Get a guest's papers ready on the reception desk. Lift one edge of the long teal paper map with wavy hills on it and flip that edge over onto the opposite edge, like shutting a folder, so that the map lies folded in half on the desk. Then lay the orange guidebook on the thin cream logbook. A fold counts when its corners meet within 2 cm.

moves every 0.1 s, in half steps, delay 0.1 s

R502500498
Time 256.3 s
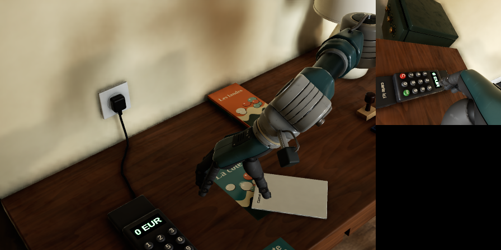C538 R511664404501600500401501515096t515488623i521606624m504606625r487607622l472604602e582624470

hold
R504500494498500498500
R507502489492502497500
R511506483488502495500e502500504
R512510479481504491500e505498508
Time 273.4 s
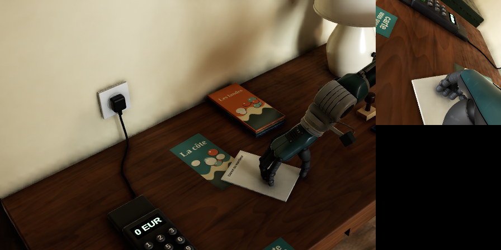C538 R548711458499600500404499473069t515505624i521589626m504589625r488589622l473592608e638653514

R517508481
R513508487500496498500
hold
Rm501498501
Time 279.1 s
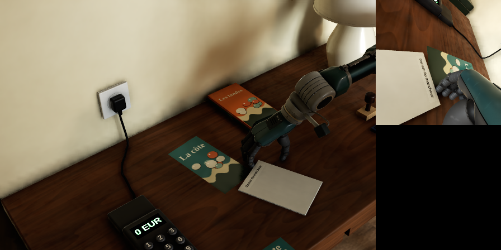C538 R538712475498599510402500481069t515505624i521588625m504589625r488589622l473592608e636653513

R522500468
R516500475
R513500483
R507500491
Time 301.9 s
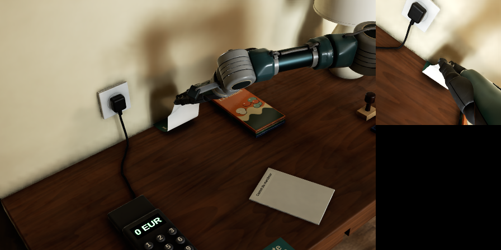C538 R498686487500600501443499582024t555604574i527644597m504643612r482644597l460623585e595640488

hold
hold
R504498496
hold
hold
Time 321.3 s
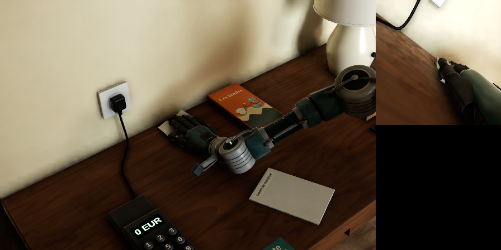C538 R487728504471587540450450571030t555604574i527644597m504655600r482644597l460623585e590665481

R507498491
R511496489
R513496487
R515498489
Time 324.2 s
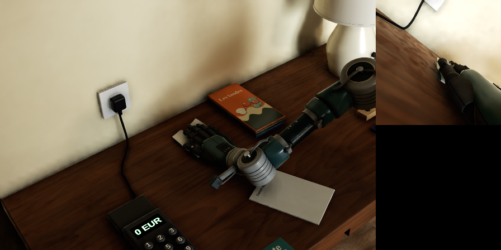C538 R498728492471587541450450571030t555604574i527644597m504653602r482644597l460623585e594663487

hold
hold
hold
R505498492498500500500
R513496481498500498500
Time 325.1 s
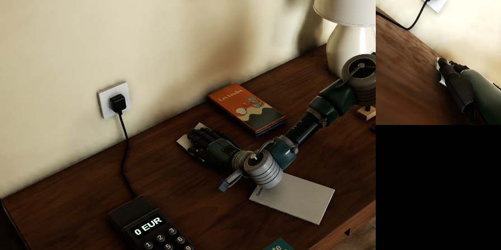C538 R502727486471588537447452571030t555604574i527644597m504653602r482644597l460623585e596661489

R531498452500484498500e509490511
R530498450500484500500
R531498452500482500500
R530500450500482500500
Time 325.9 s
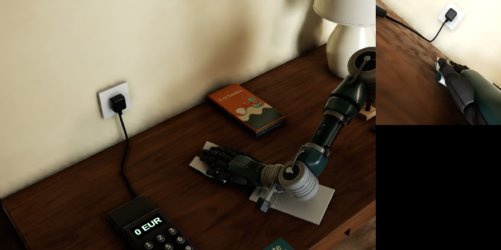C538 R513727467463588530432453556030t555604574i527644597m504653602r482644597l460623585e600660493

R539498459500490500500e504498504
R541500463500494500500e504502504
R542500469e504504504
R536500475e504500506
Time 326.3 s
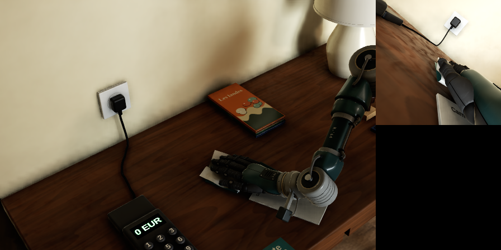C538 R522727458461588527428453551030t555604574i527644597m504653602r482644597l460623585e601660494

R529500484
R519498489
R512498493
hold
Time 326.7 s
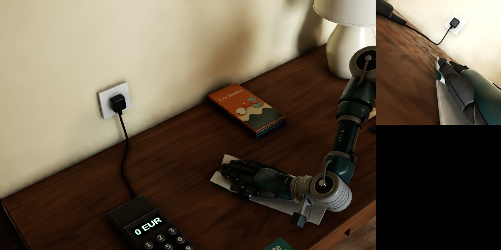C538 R527727455461588527428453551030t555604574i527644597m504653602r482644597l460623585e601660494

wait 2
R504500496
R506498496
R510498493
R512498493500498500500
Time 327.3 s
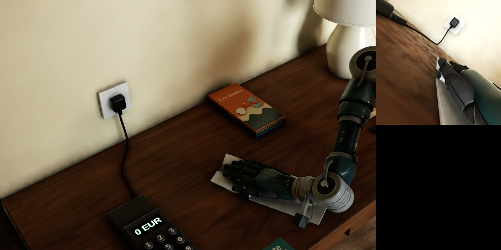C538 R527727455461588527428453551030t555604574i527644597m504653602r482644597l460623585e601660495

R511500491
R510500493
R510500493
R508498493
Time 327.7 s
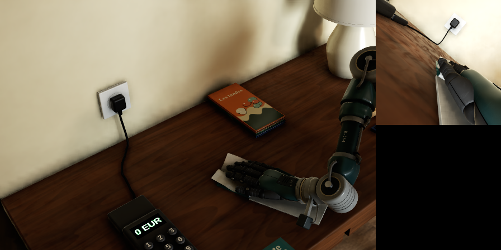C538 R529727454461588526427453550030t555604574i527644597m504653602r482644597l460623585e602660495

R506498496
hold
hold
R502500498
R502498498498500496500
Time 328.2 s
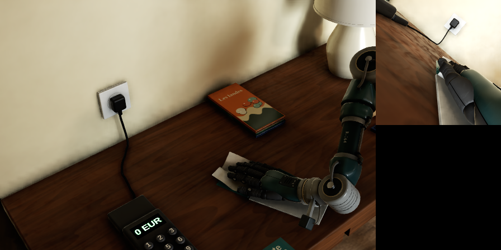C538 R530727453461588526427453550030t555604574i527644597m504653602r482644597l460623585e602661495

R504496496495500490500
R506494494493500488500
R508494493493500488500
R506496496493500492500
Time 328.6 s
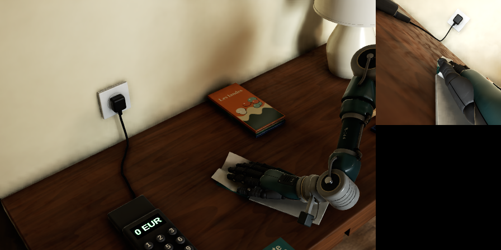C538 R531727453467591523425459552030t555604574i527644597m504653602r482644597l460623585e602660495

hold
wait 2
R502500498
R502506498500502498500
R502510498
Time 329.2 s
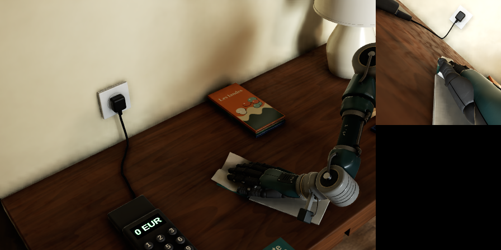C538 R531726452469593521424462553030t555604574i527644597m504653602r482644597l460623585e603659496

R502512498
R502498498
hold
hold
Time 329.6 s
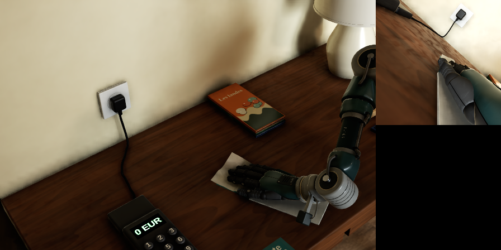C538 R532728452469593521424463553030t555604574i527644597m504654601r482645597l460623585e603660496

hold
hold
hold
hold
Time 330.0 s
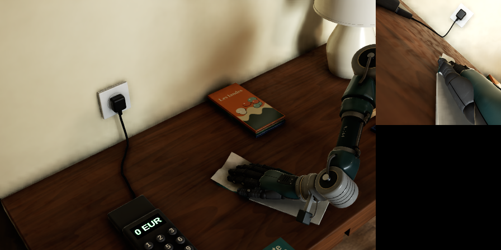C538 R531727452470593521424463553030t555604574i527644597m504654601r482645597l460623585e603660496

R502500498
R502502498
R506502496
R510500493
R512500493
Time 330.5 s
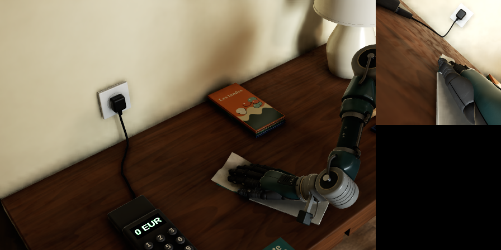C538 R532728452470593521424463553030t555604574i527644597m504654601r482645597l460623585e603660496

R512500493
R510500493
R508500493
hold
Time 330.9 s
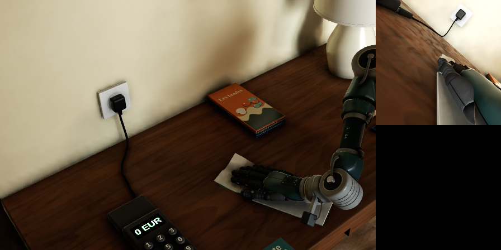C538 R534728451470593521424463553030t555604574i527644597m504654601r482645597l460623585e603660496

hold
hold
R502494498
R502486498
R500474500
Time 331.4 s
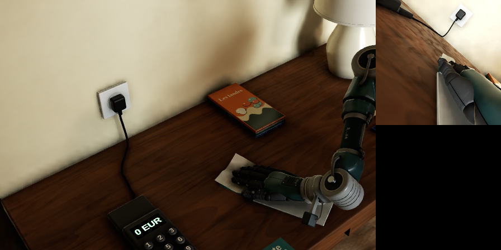C538 R534727451470593521424463553030t555604574i527644597m504654601r482645597l460623585e603660496

R500466502
R498462502
R498462500e507476510
R498464500500498498500e504472506
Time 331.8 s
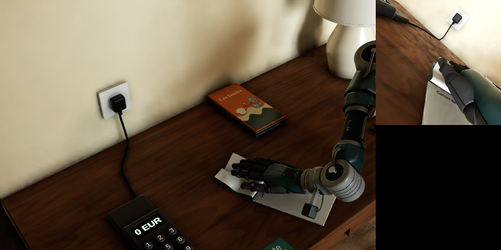C538 R533720452470593521424463553030t555604574i527644597m504653602r482645597l460623585e604657497

R500476498e504486504
Re504498504
hold
hold
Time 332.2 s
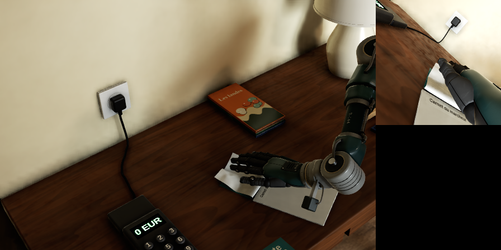C538 R533717452471593521423464553030t555604574i527644597m504653602r482645597l460623585e605655498

hold
R500490498
R500482500498502498500
R500478500
R500482500498500498500
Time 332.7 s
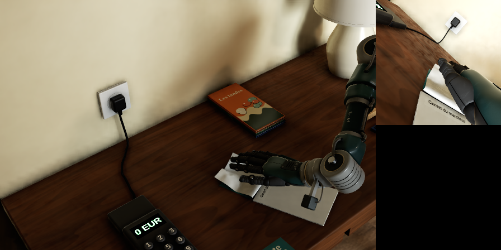C538 R533716452471594520423465553030t555604574i527644597m504653602r482645597l460623585e605654498

R500488498
hold
hold
hold
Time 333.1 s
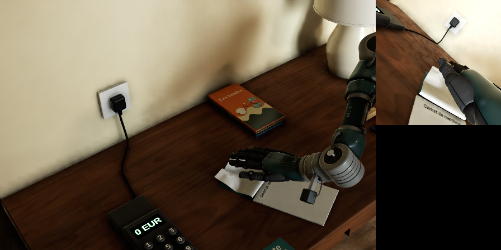C538 R533713452472594519423466554030t555604574i527644597m504653602r482645597l460623585e606653499

R498492506496508496500
R493484515489516493500
R488476527485522489500
R484474533483526485500
R485472535481530485500
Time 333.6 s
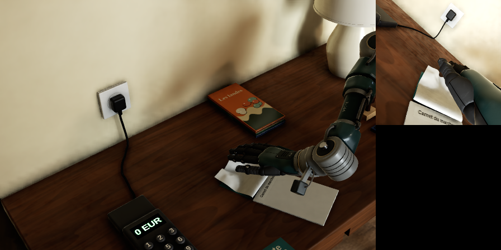C538 R531710456479597515428475564030t555604574i527644597m504653602r482645597l460623585e606651499

R485470535479530486500e500482498
R485470535479530486500e500482500
R485470535479530484500e500484498
R487472535481530483500
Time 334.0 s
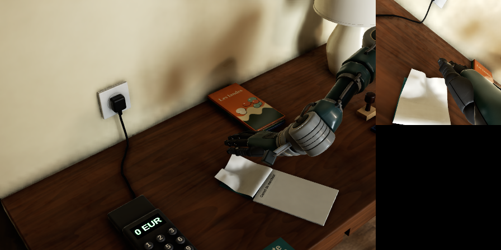C538 R528706462490599505440490579030t555604574i527644597m504653602r482645597l460623585e606648499

R487472535481530485500
R486470533481528487500
R490478529483524487500
R492480523487520489500
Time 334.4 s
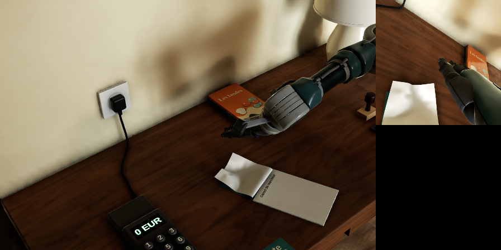C538 R526700469501600492457508590030t555604574i527644597m504653602r482645597l460623585e605647498

R493484519491516493500
R497490510496510496500
hold
R502498498500500500500
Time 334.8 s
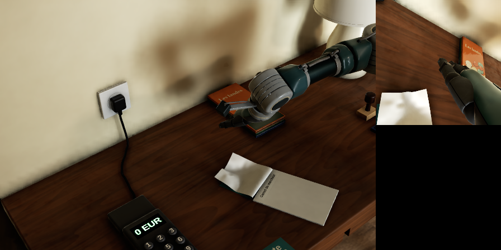C538 R524697473505599484469517593030t555604574i527644597m504653602r482645597l460623585e604646497

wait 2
Rt504498501i500498502m500499502
Rt519481512i496490510m499481515r500492508l500499501
Rt522452530i492477519m499428521r502450524l502479515
Rt500424545i490471521m501397489r506408504l511437514
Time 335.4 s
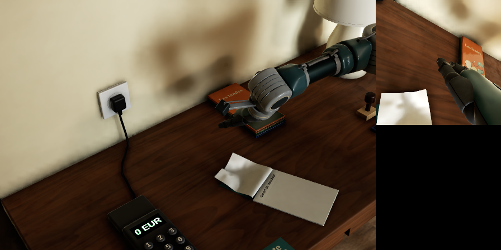C538 R524697473505599484469517593030t566596579i525638603m504643612r482640602l460622586e604646497

Rt457409541i492472517m502414460r507408465l517420485
Rt445427523m503459455r505445447l514440462
Rt457457505m501491477r502484462l510475463
Rt481479497m501498493l505497483
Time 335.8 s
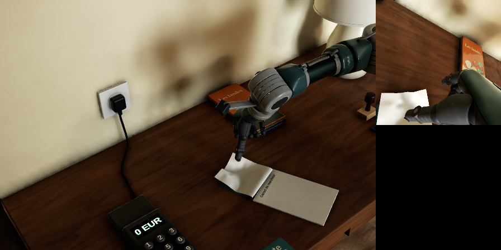C538 R524697473505599484469517593054t540508626i515609623m506545584r489542580l474541580e604646497

Rt489492497m500500495r500500496l502500494
R502500498500498500500t493505500i500494502l501501496
R504504496500494500500t495514501i500489502r500500499
R506510498500490500500t498514501i500489501
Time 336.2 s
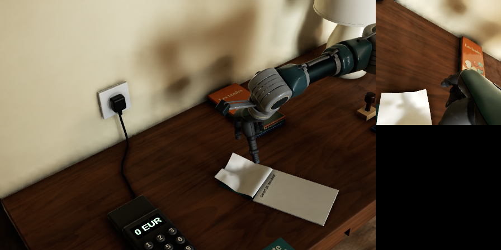C538 R524697473506599484468517593067t516491623i515603624m506544575r490541566l478539561e604646497

R508514497498486498500i500488500
R510518499498484498500t500505500i500490500
R508518497498482500500t500501499i500494500
R508518495500484500500t500501498i500496500
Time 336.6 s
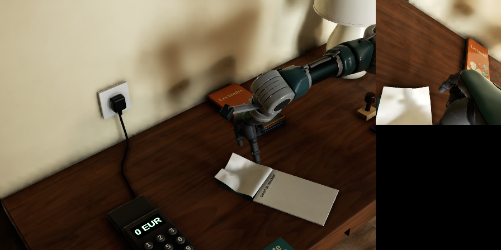C538 R525700473508598483460519590047t515505626i515590625m506544574r490540566l478539560e606647498

R506518494500488500500t500499500i500495500
R505520492498494498500t501514500i501483499m500500498r500500498l501500498
R503520492498496498500t500503500i500501500m500499500r501500500l501500500
R503516492t500510500i500494500m500500499r500500499l500500499
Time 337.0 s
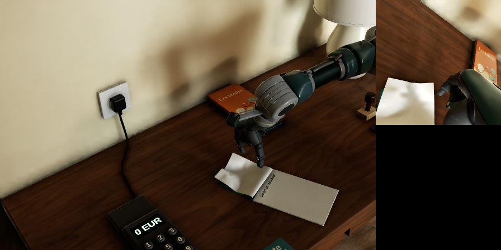C538 R526704472510598483453519586041t515506625i515581625m506544574r490540566l478539560e607649500

R503514492t499496499i499510500m500500501r500500501l500500501
R501512492
R502512494498500500500
R502508494
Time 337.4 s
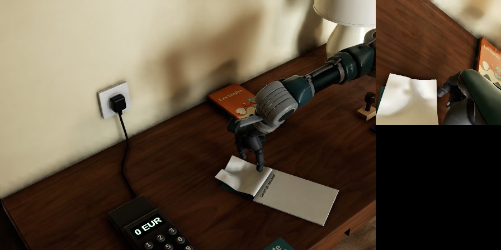C538 R527708471510598483452520585038t515510624i515583625m506544574r490540565l479539560e607651499

hold
hold
hold
hold
R500498496500504500500
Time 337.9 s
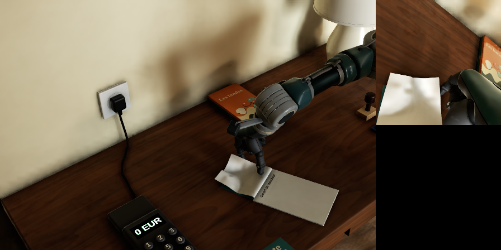C538 R527709470510598482452521585042t514508624i515586625m506544574r490540566l479539560e607651499

R497498492500506500500
R495498490500508500500
R495498488502508500500
R495498490502508500500
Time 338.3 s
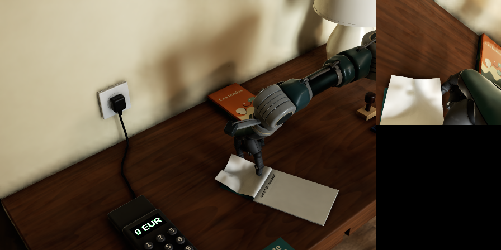C538 R525709469510598481456521588042t514508624i515586625m506544574r490540566l479539560e605651498

R497500492500506500500
R500500496500504500500
R502498496
hold
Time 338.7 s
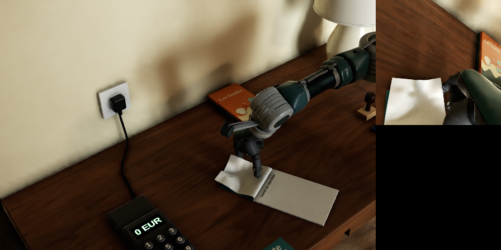C538 R525709468509598481459521589042t515508624i515586625m506544574r490540566l479539560e604651497

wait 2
R502502498
R502506498
R502510498
R502512498500500502500
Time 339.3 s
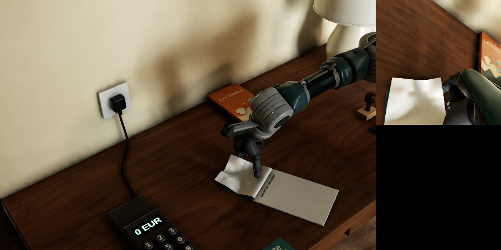C538 R525709468509598481459521589042t515508624i515586625m506544574r490540566l479539560e604652497

R502498498500500500500
hold
Ri501500500
hold
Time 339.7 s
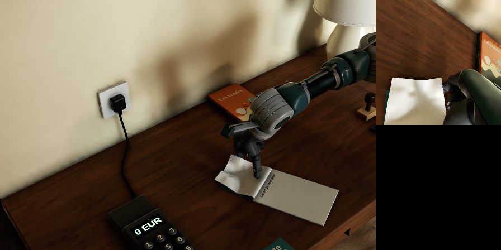C538 R525709468509598482459520589042t515508624i515586625m506544574r490540566l479539560e603652497

hold
hold
R502500496502500502500
R502502496504500504500
R504506494513500507500
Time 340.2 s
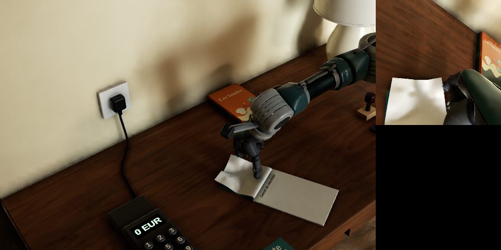C538 R525710468508598483459519589042t515508624i515586625m506544574r490540566l479539560e603652497

R506508494519500509500
R505508492521500509500i499501500
R503508492519500509500
R504508494517500507500i499501501
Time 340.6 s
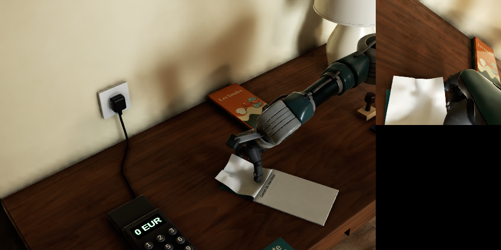C538 R525711468503600494458506591042t515508624i515586625m506544574r490540566l479539560e603652496

R504506496512500505500
hold
hold
Rt501505501i501498500l500500499
